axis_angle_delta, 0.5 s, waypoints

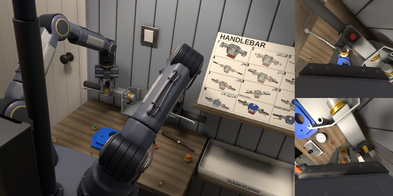R 585 -169 175, 0 0 -100, 87 -50 0, 31. L 588 165 175, 0 0 -100, 56 -83 0, 31. Base. Camera -473 -458 850, 81 31 -50, 40 -91 9

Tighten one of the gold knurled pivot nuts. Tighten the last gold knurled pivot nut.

right position: 0.0 0.0 0.0; rotation: 0.00 0.00 1.00 63.0
left position: 0.0 0.0 0.0; rotation: 0.00 0.00 1.00 63.1
base: 0.0 0.0 0.0
